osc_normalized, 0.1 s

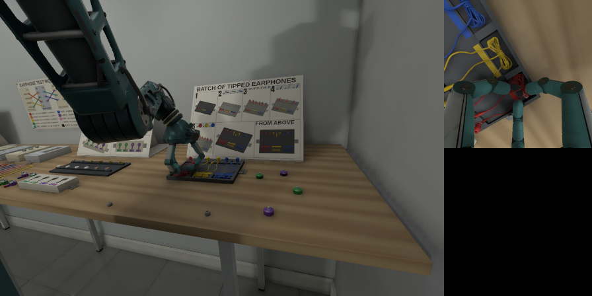R 187 412 14, -9 -13 -99, -100 4 8, 30, tips 0 -23 136, 20 12 136, -20 12 137. Base. Camera 195 -172 255, 20 93 -30, 97 -24 -10

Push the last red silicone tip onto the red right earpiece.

[0.000, 0.001, -0.012, 0.000, 0.000, 0.000, 0.60, 0.000, 0.000, 0.000, 0.000, 0.000, 0.000, 0.000, 0.000, 0.000, 0.000, 0.000, 0.000]
